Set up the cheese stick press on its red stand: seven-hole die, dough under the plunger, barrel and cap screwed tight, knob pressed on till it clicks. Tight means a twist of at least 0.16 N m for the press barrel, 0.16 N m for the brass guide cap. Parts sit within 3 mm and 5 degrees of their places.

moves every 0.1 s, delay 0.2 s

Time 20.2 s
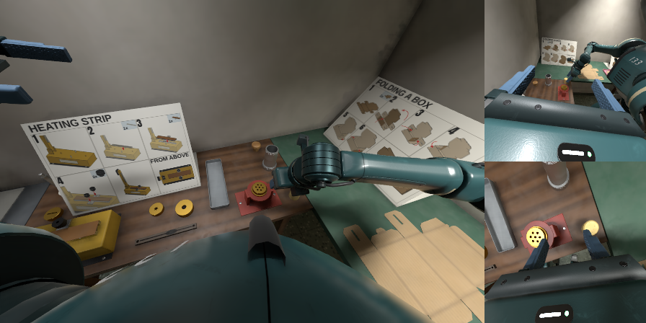C548 R537610322495591540599500511067e614560279 L428527314597515521520509402110e369569248 E506548

R510523507500501500500
R502517504500501500500e499504500
R500510503
hold
R500501500
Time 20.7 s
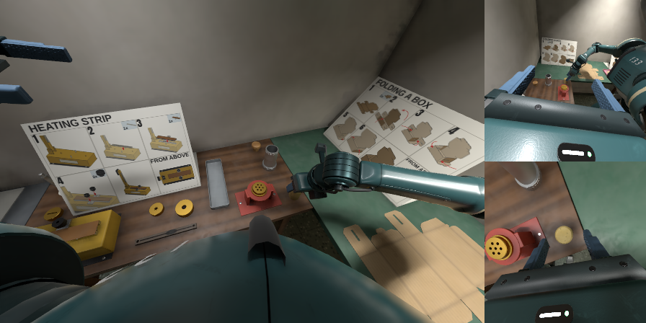C548 R546621325496592539599500510067e617562274 L428527314596516521520509402110e369569248 E506548

hold
hold
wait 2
R499508502500500500487
R498515504
R498516504
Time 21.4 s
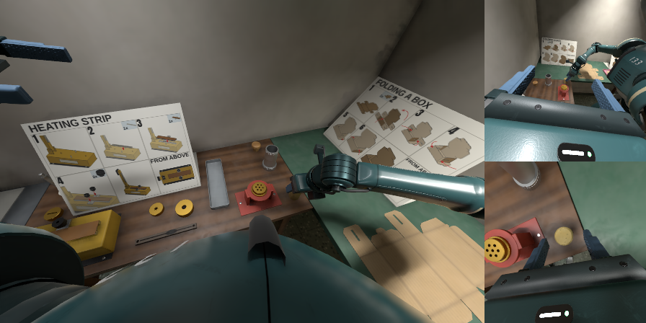C548 R546623325496592539599500510063e616563274 L428527314596516521520509402110e369569248 E506548

R499512504
R499508502
R499505501
hold
hold
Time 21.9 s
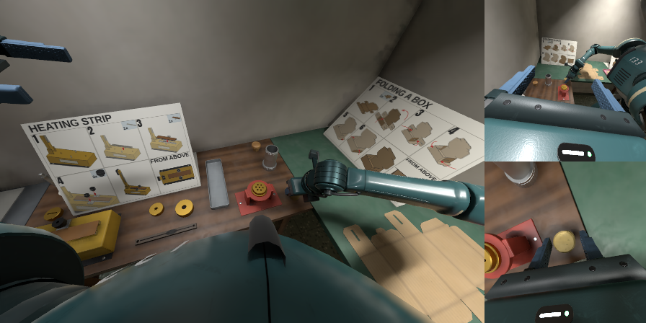C548 R545629327496592539599500510054e615566275 L428527314596516521520509402110e369569248 E506548

hold
R500500500500500500497
hold
R500500500500500500497
hold
R500500500500500500497
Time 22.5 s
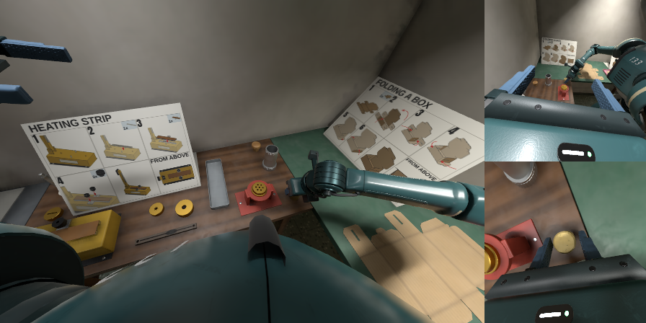C548 R545630327496592539599500510048e615566275 L428527314596516521520509402110e369569248 E506548

hold
R500500500500500500497
hold
R500500500500500500497
hold
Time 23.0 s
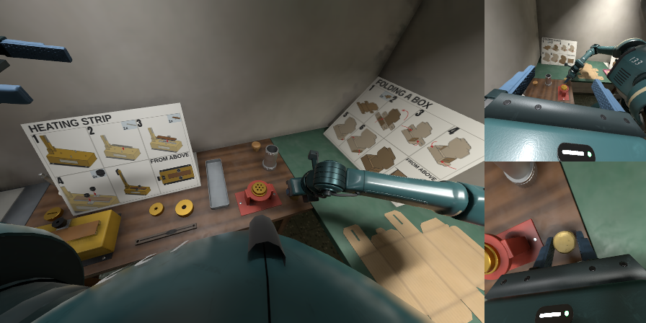C548 R545630327496592539599500510042e615566275 L428527314596516521520509402110e369569248 E506548

R500500500500500500497
hold
R500500500500500500497
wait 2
R500500500500500500497
hold
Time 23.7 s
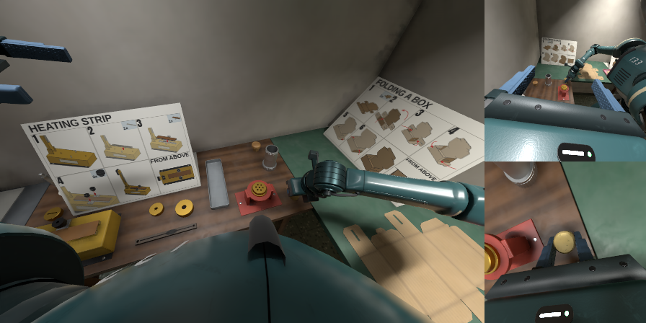C548 R545630327496592539599500510033e615566275 L428527314596516521520509402110e369569248 E506548

hold
R500494499500500500497
R500485498
R497474496
R492464493
R483462492500499500497e493485514
R472467491500498500500e484487523
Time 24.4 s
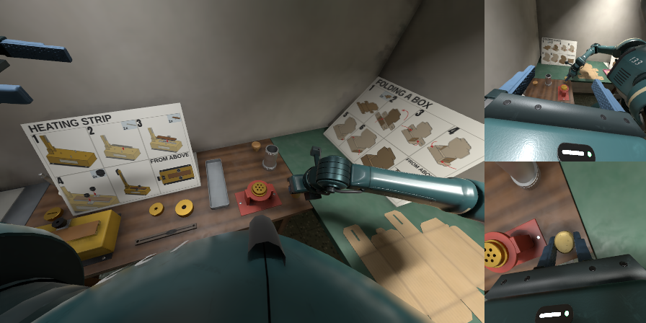C548 R544621325496592539599500510032e615562276 L428527314597516521520509402110e369569248 E506548

R463474491500498500500
R458481492499498500500
R457488492499498500500
R460492493500498500500
R469496495
